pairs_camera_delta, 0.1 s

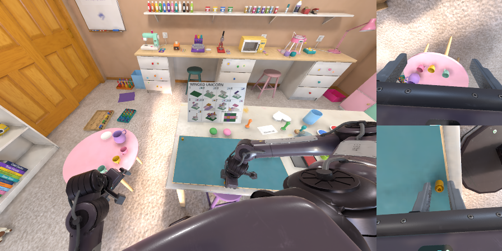R 202 300 669, 0 67 74, -15 73 -66, 28. L -302 258 539, -7 44 89, -54 73 -41, 110. Base. Head -22 48. Camera 731, 0 -67 -74

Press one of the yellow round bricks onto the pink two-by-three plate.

R: position x=+0 y=+2 z=+2 rotation rx=-0.1 ry=+0.0 rz=+0.0 grip=-28 | L: position x=+0 y=+0 z=+0 | base forward=+0 left=+0 turn_left=+0.0 | head pan=-0.1 tilt=+0.1
